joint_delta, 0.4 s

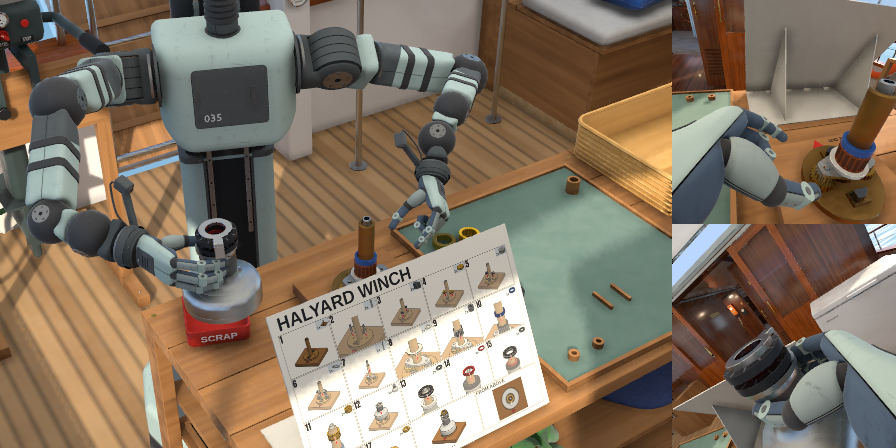R joints 116 18 8 57 -62 -3 53, 676 -80 288, -4 100 -7, 100 4 0, 44, tips 12 11 104, 17 67 105, 3 68 105, -11 69 102. L joints 150 108 33 133 39 16 -27, 456 270 112, 34 -73 -60, -91 -42 0, 37, tips 13 -5 104, 13 -73 105, 5 -36 62, -8 -34 55. Torso joints 695. Base. Camera 1838 -141 1172, -79 16 -59, 20 98 0

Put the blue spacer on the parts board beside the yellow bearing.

R502500499502499501499485t504538488i500478495m500486496r500493499 L418193368503192604612501t500500500i500500500m500500499r500500500
